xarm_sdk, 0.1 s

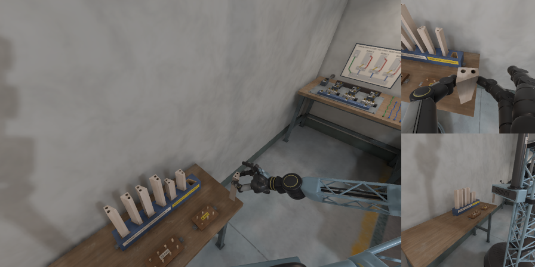R 578 -77 232, 61 60 -53, 70 -72 -1, 37, tips 0 -32 176, 30 94 176, 0 28 178, -30 95 176. Base. Camera 25 192 1020, 76 -10 -64, -13 -99 0
arm.set_servo_cartesian([577.9, -77.0, 232.3, -179.2, -58.1, 43.6])
arm.set_gripper_position(208)
arm.move_thumb(0.0, -32.3, 175.6)
arm.move_index(30.3, 94.5, 175.9)
arm.move_middle(0.0, 28.2, 178.0)
arm.move_ring(-30.3, 94.8, 176.4)
base.move(0.0, 0.0, 0.0)

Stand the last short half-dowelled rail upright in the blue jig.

arm.set_servo_cartesian([589.9, -54.9, 247.2, -179.2, -58.1, 51.6])
arm.set_gripper_position(126)
arm.move_thumb(0.0, -18.4, 171.7)
arm.move_middle(0.0, 7.3, 171.0)
arm.move_ring(-30.3, 94.7, 176.4)
base.move(0.1, 0.0, 0.0)
